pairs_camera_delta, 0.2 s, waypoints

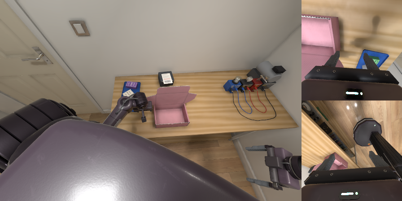R 410 260 465, -32 38 87, -37 79 -49, 110. L -43 65 762, 4 32 95, -100 8 2, 76. Head 27 58. Camera 807, 0 -53 -85

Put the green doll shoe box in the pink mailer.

R: position x=+0 y=+0 z=+0 rotation rx=+0.0 ry=+0.0 rz=+0.1 | L: position x=-45 y=-21 z=+10 rotation rx=+0.5 ry=+0.6 rz=+0.2
